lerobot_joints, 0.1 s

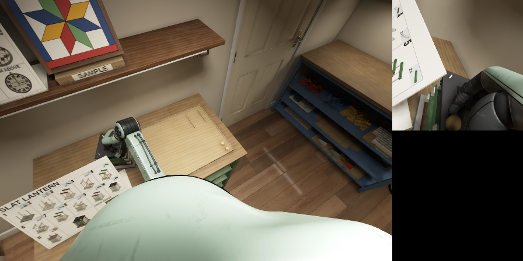R joints -14 13 104 23 -87 -35, 577 220 189, 1 0 -100, 59 81 0, 23, tips 19 35 148, 31 77 150, 7 76 149, -14 50 70. Torso joints 818. Base. Camera 97 -23 936, 52 -18 -83, -33 -95 0
{"j1.pos": -14.0, "j2.pos": 13.5, "j3.pos": 103.8, "j4.pos": 22.6, "j5.pos": -87.1, "j6.pos": -35.2, "grip.pos": 20, "thumb_x.pos": 19.3, "thumb_y.pos": 34.6, "thumb_z.pos": 148.0, "index_x.pos": 31.5, "index_y.pos": 77.4, "index_z.pos": 150.0, "middle_x.pos": 7.5, "middle_y.pos": 76.2, "middle_z.pos": 149.3, "ring_x.pos": -13.9, "ring_y.pos": 50.0, "ring_z.pos": 69.5, "t1.pos": 818.2, "forward.pos": 0.0, "left.pos": 0.0, "turn_left.pos": 0.0}

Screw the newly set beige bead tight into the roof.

{"j1.pos": -11.3, "j2.pos": 18.6, "j3.pos": 96.2, "j4.pos": 32.4, "j5.pos": -94.6, "j6.pos": -53.7, "grip.pos": 21, "thumb_x.pos": 19.3, "thumb_y.pos": 34.6, "thumb_z.pos": 149.0, "index_x.pos": 30.4, "index_y.pos": 78.4, "index_z.pos": 150.0, "middle_x.pos": 7.5, "middle_y.pos": 77.3, "middle_z.pos": 149.3, "ring_x.pos": -12.9, "ring_y.pos": 48.0, "ring_z.pos": 77.5, "t1.pos": 818.3, "forward.pos": 0.0, "left.pos": 0.0, "turn_left.pos": 0.0}
